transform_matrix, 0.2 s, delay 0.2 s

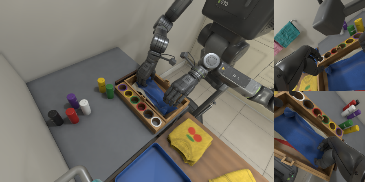R 396 -53 35, -33 -6 -94, 93 16 -34, 36, tips 15 21 124, 21 72 125, 4 73 125, -12 73 122, -28 75 109. L 422 126 108, 37 3 -93, -91 -16 -37, 24, tips 15 -27 124, 21 -66 125, 4 -66 125, -13 -67 122, -27 -69 109. Base. Camera 764 342 608, -37 -50 -78, -86 51 8
right matrix: -0.169 0.928 -0.331 0.396 0.986 0.160 -0.056 -0.053 0.001 -0.336 -0.942 0.035; gripper: 0.036; thumb: 0.015 0.021 0.124; index: 0.021 0.072 0.125; middle: 0.004 0.073 0.125; ring: -0.012 0.073 0.122; little: -0.028 0.075 0.109
left matrix: 0.155 -0.914 0.374 0.422 -0.987 -0.156 0.029 0.126 0.032 -0.373 -0.927 0.108; gripper: 0.024; thumb: 0.015 -0.027 0.124; index: 0.021 -0.066 0.125; middle: 0.004 -0.066 0.125; ring: -0.013 -0.067 0.122; little: -0.027 -0.069 0.109
base: 0.000 0.000 0.000

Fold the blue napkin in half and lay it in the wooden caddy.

right matrix: -0.169 0.927 -0.335 0.391 0.986 0.159 -0.057 -0.054 0.000 -0.340 -0.940 0.032; gripper: 0.025; thumb: 0.015 0.032 0.123; index: 0.021 0.067 0.125; middle: 0.004 0.068 0.125; ring: -0.012 0.066 0.122; little: -0.028 0.068 0.109
left matrix: 0.134 -0.918 0.373 0.422 -0.990 -0.136 0.020 0.131 0.032 -0.372 -0.928 0.109; gripper: 0.023; ring: -0.013 -0.067 0.121
